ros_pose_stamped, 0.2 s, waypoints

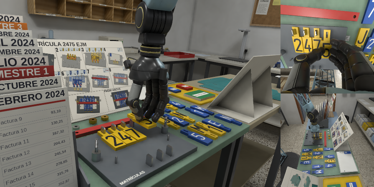R 635 166 81, 0 0 -100, 23 -97 0, 12, tips 0 -18 177, 30 16 179, 0 17 179, -30 17 179. Base. Camera 97 511 335, 82 -49 -29, -49 -87 9
pose: {position: {x: 0.6347, y: 0.1660, z: 0.0808}, orientation: {x: 0.993, y: 0.118, z: 0.000, w: 0.002}}
gripper: {position: 0.0118}
thumb: {thumb_x: 0.0000, thumb_y: -0.0184, thumb_z: 0.1766}
index: {index_x: 0.0303, index_y: 0.0165, index_z: 0.1790}
middle: {middle_x: 0.0000, middle_y: 0.0166, middle_z: 0.1788}
ring: {ring_x: -0.0303, ring_y: 0.0168, ring_z: 0.1786}
base: {forward: 0.0000, left: 0.0000, turn_left: 0.000}

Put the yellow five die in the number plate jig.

pose: {position: {x: 0.6348, y: 0.1662, z: 0.0727}, orientation: {x: 0.993, y: 0.116, z: -0.001, w: 0.005}}
gripper: {position: 0.0000}
thumb: {thumb_x: 0.0000, thumb_y: 0.0135, thumb_z: 0.1587}
index: {index_x: 0.0303, index_y: -0.0035, index_z: 0.1700}
middle: {middle_x: 0.0000, middle_y: -0.0013, middle_z: 0.1709}
ring: {ring_x: -0.0303, ring_y: -0.0020, ring_z: 0.1706}
